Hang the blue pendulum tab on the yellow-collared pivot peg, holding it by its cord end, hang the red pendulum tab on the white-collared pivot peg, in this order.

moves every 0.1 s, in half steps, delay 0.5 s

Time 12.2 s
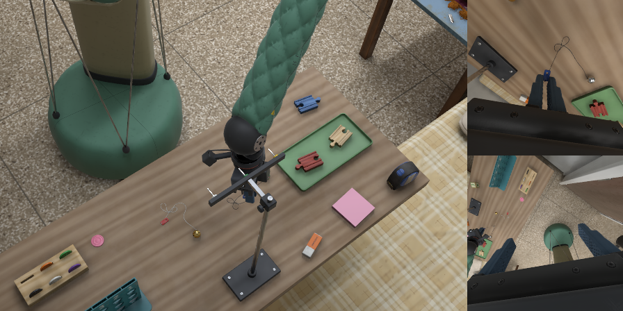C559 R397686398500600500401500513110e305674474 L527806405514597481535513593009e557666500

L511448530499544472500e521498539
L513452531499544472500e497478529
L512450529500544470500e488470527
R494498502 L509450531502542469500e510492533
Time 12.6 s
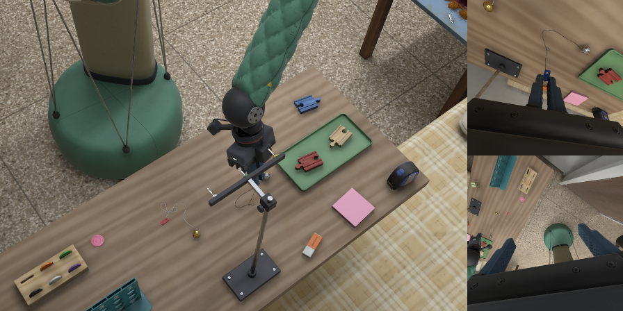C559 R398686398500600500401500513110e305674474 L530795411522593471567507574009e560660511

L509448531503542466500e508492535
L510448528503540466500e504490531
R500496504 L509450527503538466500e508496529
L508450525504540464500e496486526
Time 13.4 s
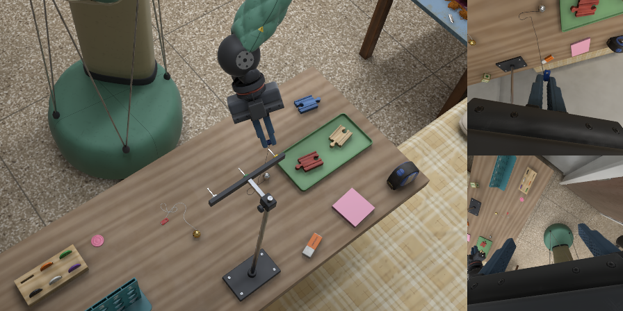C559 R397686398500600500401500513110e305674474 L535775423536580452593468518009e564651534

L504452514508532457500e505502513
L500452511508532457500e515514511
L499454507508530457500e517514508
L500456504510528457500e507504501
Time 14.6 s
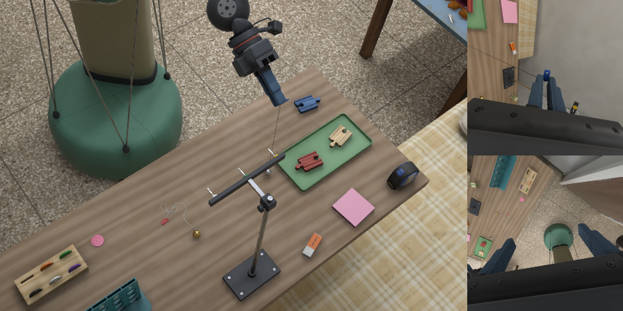C559 R397686398500600500401500513110e305674474 L538747429552551432524414455009e566647555

L482486458514516451500e486506421
L481494454514514451500e489516413
L480496452514514451500e496526413
L482496451514512451500e498532414
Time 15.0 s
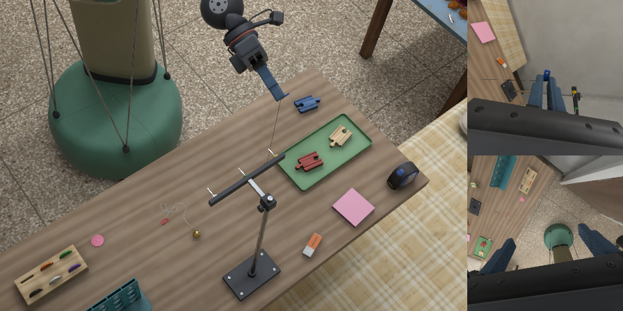C559 R398686398500600500401500513110e306674474 L536739426556538427482419444009e566647554

L482494451514510451500e486524415
L479496455514508451500e470512415
L478496457514508451500e472514418
L482494462515506453500e485526428
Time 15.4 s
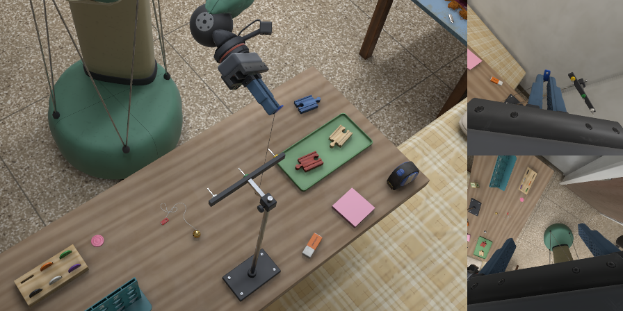C559 R397686398500600500401500513110e306674474 L533737415559525423448438440009e563648541

L488496472513502458500e502538443
L492496482510502467500e502532454
L495496489506502478500e488514462
L496494495502500488500e482500468
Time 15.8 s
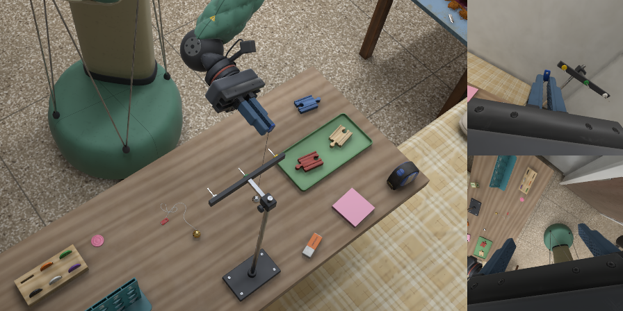C559 R398686398500600500401500513110e305674474 L529737404561511421427469439009e560651526

hold
hold
hold
hold
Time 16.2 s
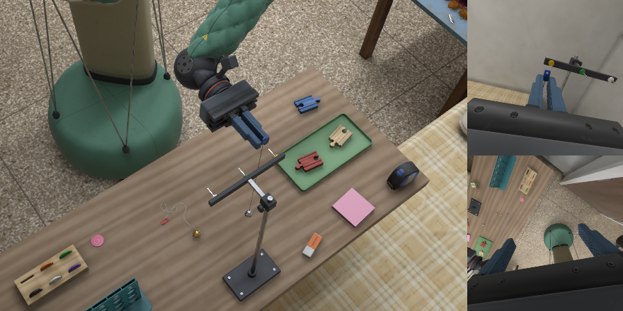C559 R398686398500600500401500513110e305674474 L527737398561501420421497439009e560656516

hold
hold
L500496504
hold
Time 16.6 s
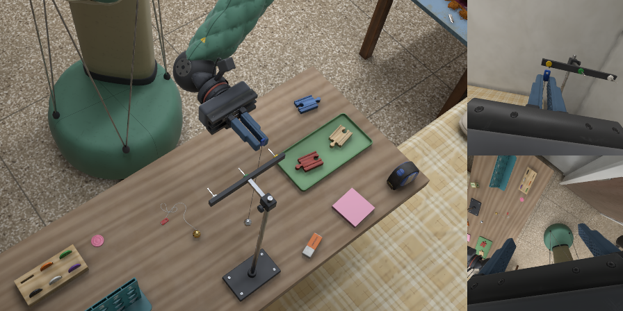C559 R397686398500600500401500513110e305674474 L526737397561500421421500439009e558655514

hold
hold
hold
hold
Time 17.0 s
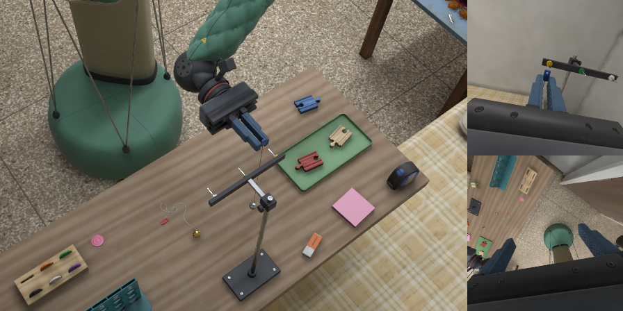C559 R398686398500600500401500513110e305674474 L526737397561500421421500439009e558656514

hold
hold
hold
hold
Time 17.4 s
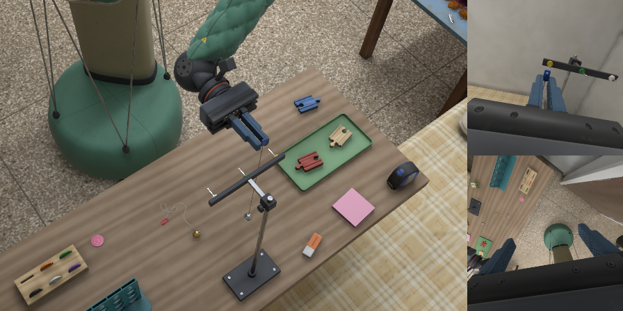C559 R397686398500600500401500513110e305674474 L527737398561500421421500439009e558656514

hold
hold
hold
hold
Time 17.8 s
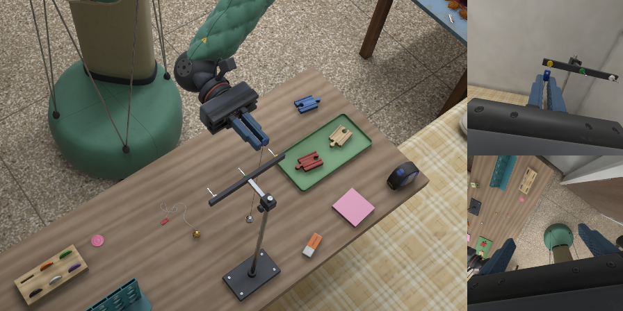C559 R397686398500600500401500513110e305674474 L527737398561500421421500439009e558656514

hold
hold
hold
hold
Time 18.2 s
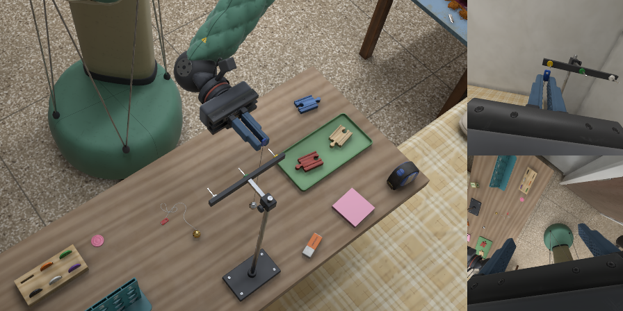C559 R397686398500600500401500513110e305674474 L527737398561500421421500439009e558656514

hold
hold
hold
hold
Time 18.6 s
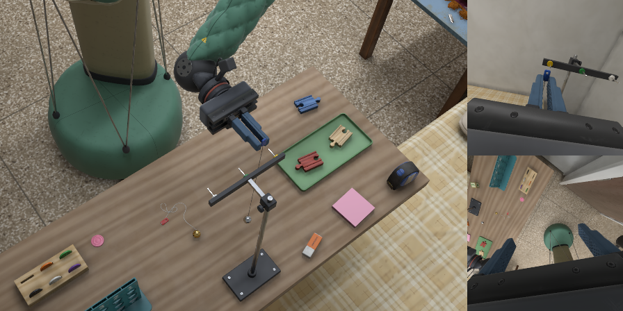C559 R397686398500600500401500513110e305674474 L527737398561500421421500439009e558656514

hold
hold
hold
hold
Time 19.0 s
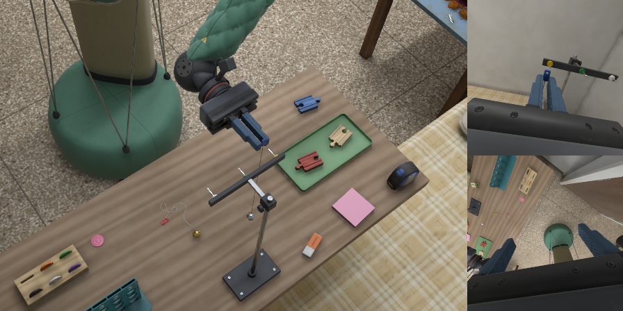C559 R397686398500600500401500513110e305674474 L527737398561500421421500439009e558656514

hold
hold
hold
hold
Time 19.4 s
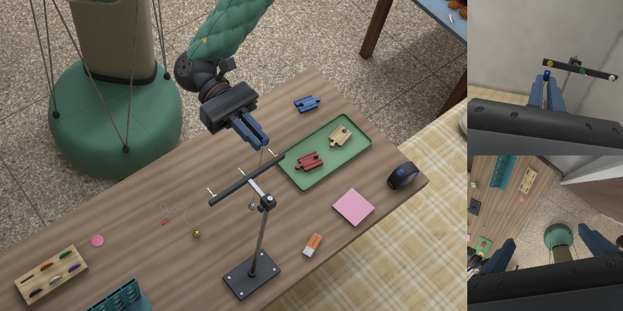C559 R397686398500600500401500513110e305674474 L527737398561500421421500439009e558656514

hold
hold
hold
hold
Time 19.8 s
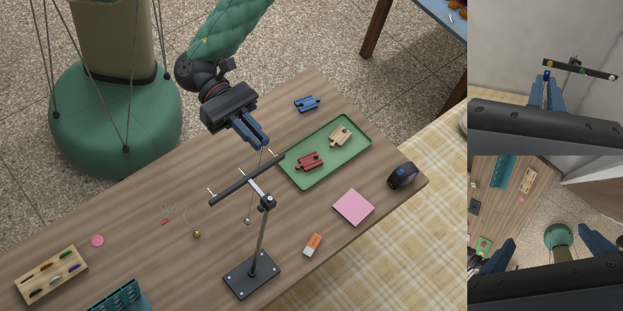C559 R397686398500600500401500513110e305674474 L527737398561500421421500439009e558656514

hold
hold
hold
hold
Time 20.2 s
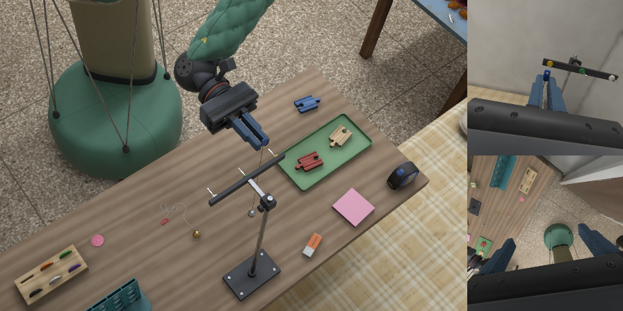C559 R397686398500600500401500513110e305674474 L527737398561500421421500439009e558656514

hold
hold
hold
hold
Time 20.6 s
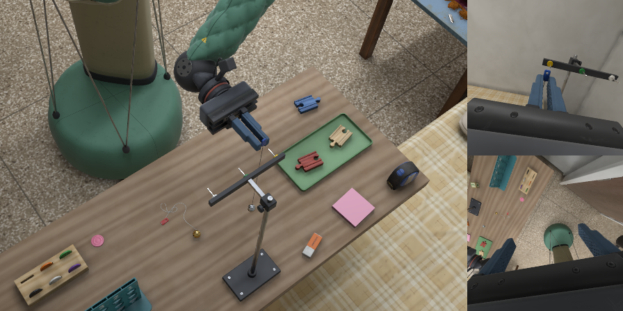C559 R397686398500600500401500513110e305674474 L527737398561500421421500439009e558656514

hold
hold
hold
hold
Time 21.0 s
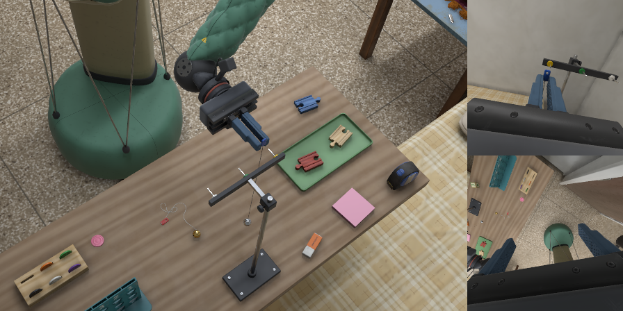C559 R397686398500600500401500513110e305674474 L527737398561500421421500439009e558656514

hold
hold
hold
hold
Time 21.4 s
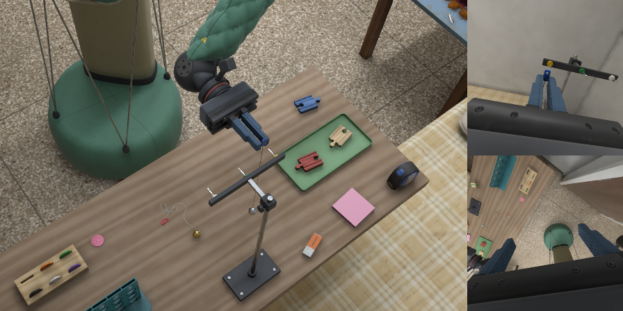C559 R397686398500600500401500513110e305674474 L527737398561500421421500439009e558656514

hold
hold
hold
hold
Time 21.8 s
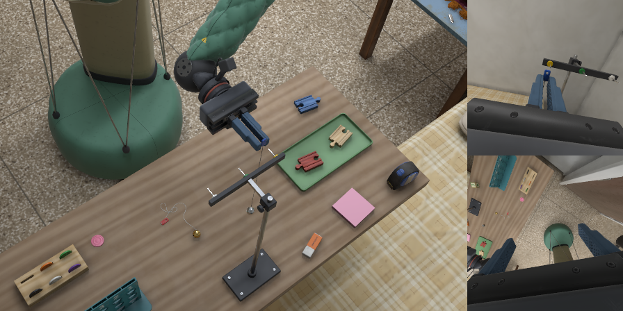C559 R397686398500600500401500513110e305674474 L527737398561500421421500439009e558656514

hold
hold
hold
hold
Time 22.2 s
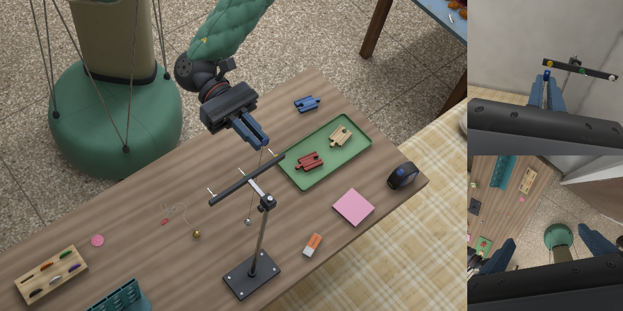C559 R397686398500600500401500513110e305674474 L527737398561500421421500439009e558656514

L499494498
L500492496
L500490494
L500492494
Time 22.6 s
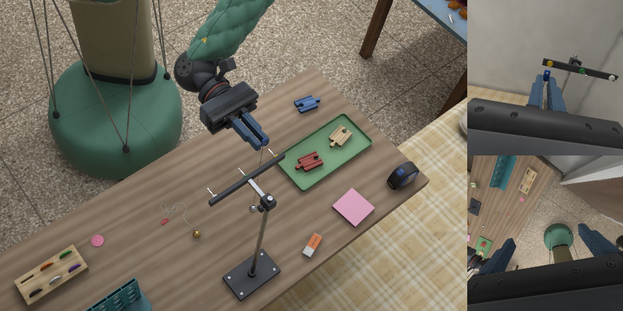C559 R397686398500600500401500513110e305674474 L527737398561500421421500439009e558656514

L501492493
L501492493
L502494495
L502498495
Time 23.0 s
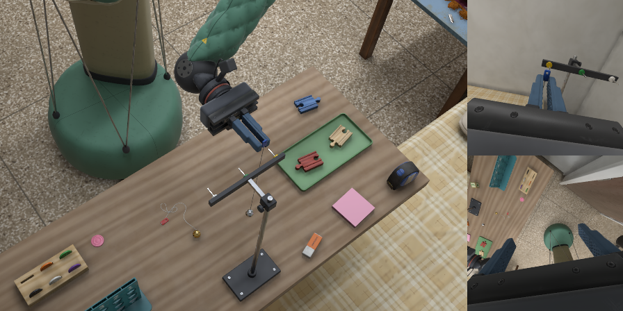C559 R397686398500600500401500513110e305674474 L527736396561500421421500439009e558656514

L503500497
L501498497
L502498499
L500496500
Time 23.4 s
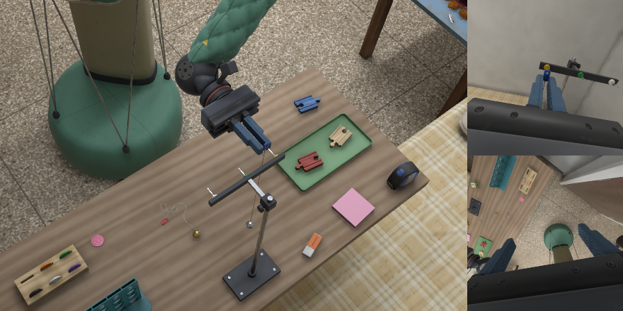C559 R397686398500600500401500513110e305674474 L527736394561500421421500439009e558655514

L500496500
L500496500
L500496500
hold
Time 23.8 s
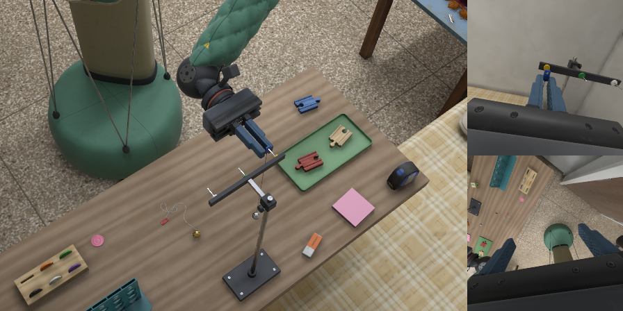C559 R397686398500600500401500513110e305674474 L528736393561500421421500439009e558656513

hold
hold
hold
hold
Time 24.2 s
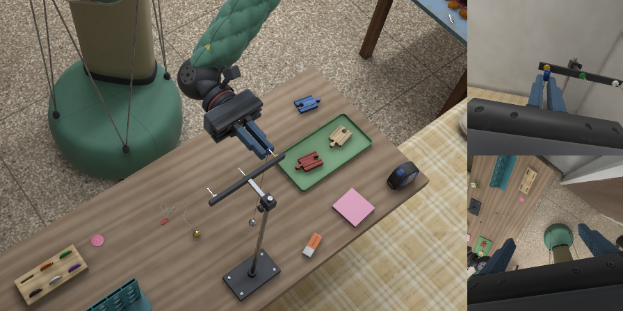C559 R397686398500600500401500513110e305674474 L529736392561500421421500439009e558656513

hold
L497494503
hold
hold
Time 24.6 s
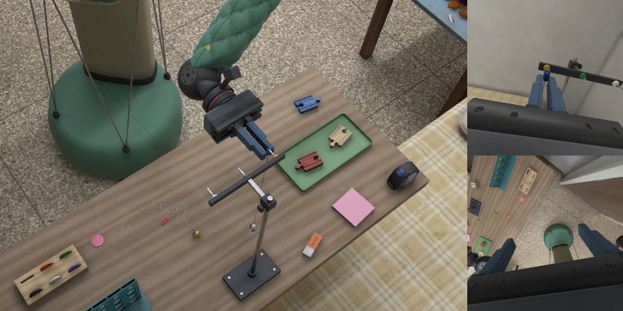C559 R397686398500600500401500513110e305674474 L529736392561500421421500439009e558656513

hold
hold
hold
hold
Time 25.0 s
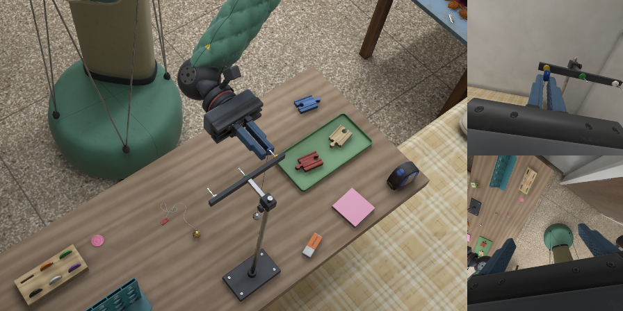C559 R397686398500600500401500513110e305674474 L529736392561500421421500439009e558656513

hold
hold
hold
hold
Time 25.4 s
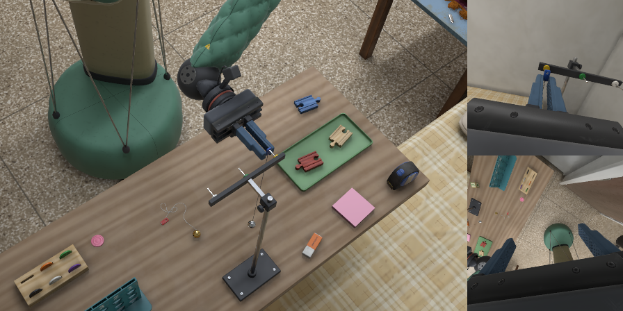C559 R397686398500600500401500513110e305674474 L529736392561500421421500439009e558656513

hold
hold
hold
hold
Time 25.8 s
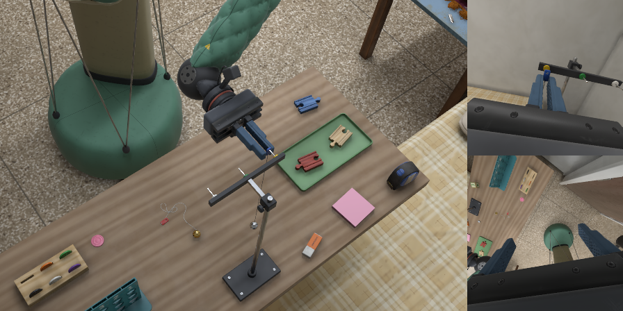C559 R397686398500600500401500513110e305674474 L529736392561500421421500439009e558656513

hold
hold
hold
L500496500
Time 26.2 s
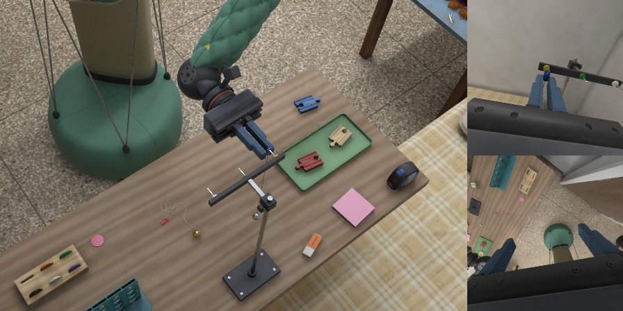C559 R397686398500600500401500513110e305674474 L529736392561500421421500439009e558656513

L502496499
L501496497
L503496497
L503496497
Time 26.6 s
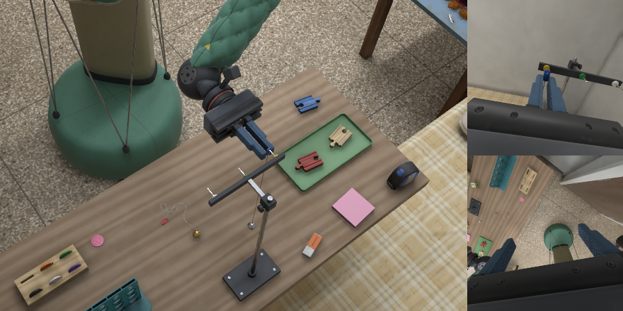C559 R397686398500600500401500513110e305674474 L529736392561500421421500439009e558656513

L503496497
L501496497
L502496499
hold
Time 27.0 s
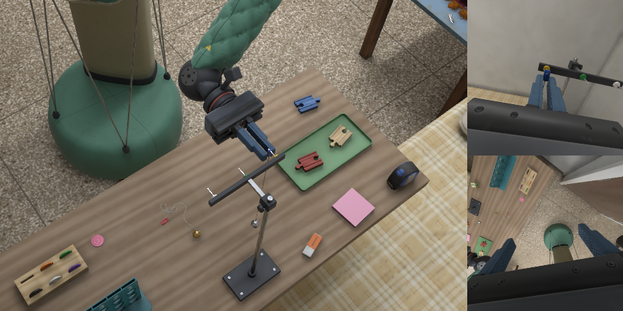C559 R397686398500600500401500513110e305674474 L529736391561500421421500439009e558656513

hold
hold
hold
hold
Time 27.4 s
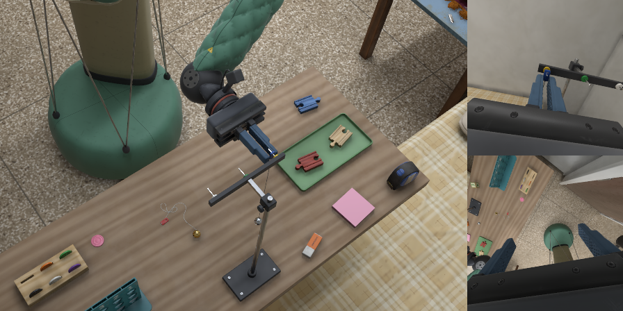C559 R397686398500600500401500513110e305674474 L530736390561500421421500439009e558657512

L499494503500500500515
hold
hold
L497496503
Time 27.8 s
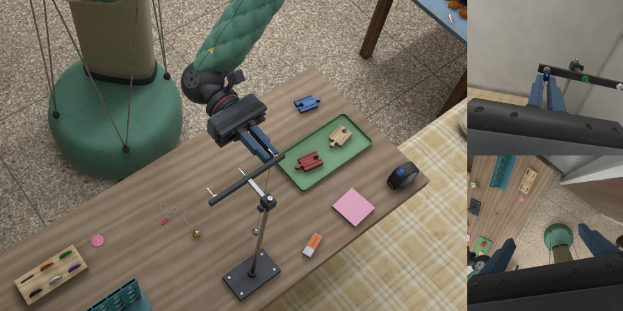C559 R397686398500600500401500513110e305674474 L530736390561500421421500439009e558657512

hold
L496496506
L491496510
L488496518
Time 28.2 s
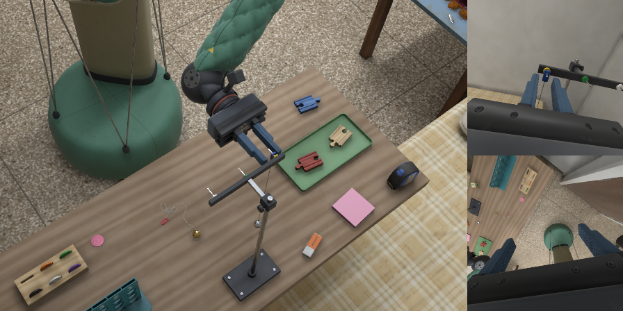C559 R397686398500600500401500513110e305674474 L531736390561500421421500439024e558657513

L483496522
L479498526500500506500
L476504525501500517500
L470512526503498533500
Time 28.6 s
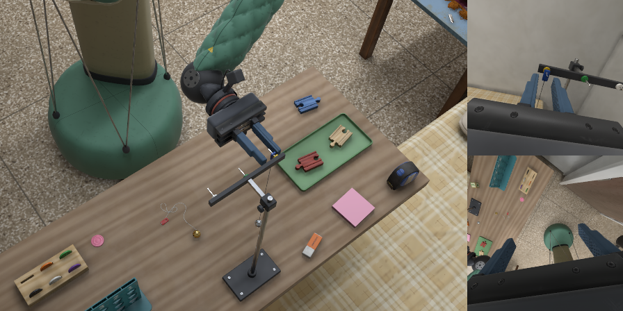C559 R397686398500600500401500513110e305674474 L530736390561500421421500439024e558657512

L464520524506496545500
L458526520506494550500
L454532515506492550500
L450538510506490550500
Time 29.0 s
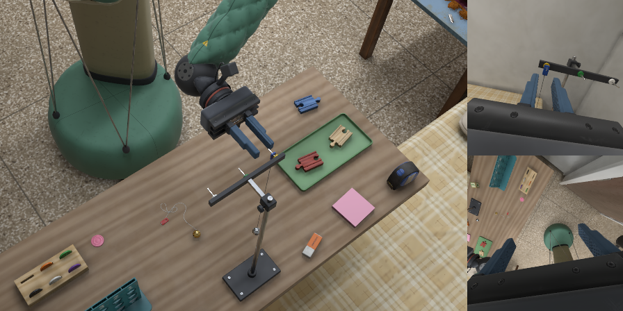C559 R397686398500600500401500513110e305674474 L526737395561502421421497439024e558656514

L449542508508486549500
L448546505508484549500
L447550503507482547500
L446556501509480546500
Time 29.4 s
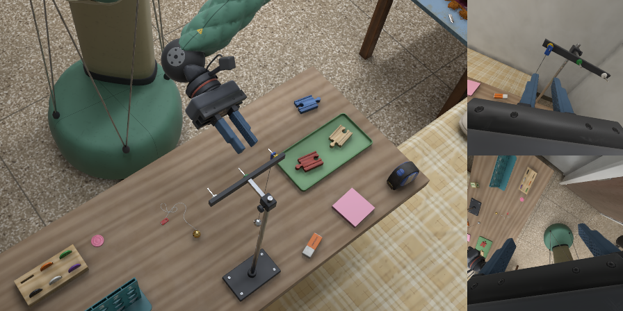C559 R398686398500600500401500513110e305674474 L519742399559525423428474436024e565663516

L445558499511480545500
L444562496510478544500
L448564494511474541500
L448570494513472542500
